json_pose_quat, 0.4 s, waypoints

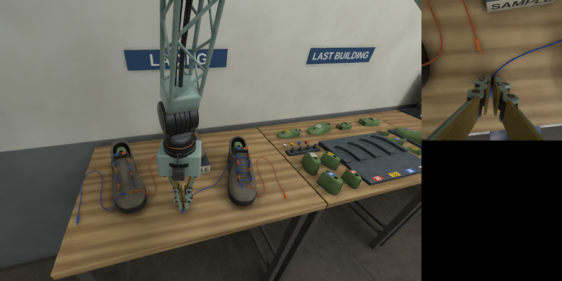R 741 127 24, 0 0 -100, -27 -96 0, 5. Camera 305 176 585, 79 -25 -56, -28 -96 3
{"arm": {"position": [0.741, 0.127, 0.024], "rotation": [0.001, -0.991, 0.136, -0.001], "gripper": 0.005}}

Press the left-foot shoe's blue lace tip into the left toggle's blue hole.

{"arm": {"position": [0.761, 0.083, 0.128], "rotation": [0.055, -0.963, 0.144, -0.222], "gripper": 0.000}}
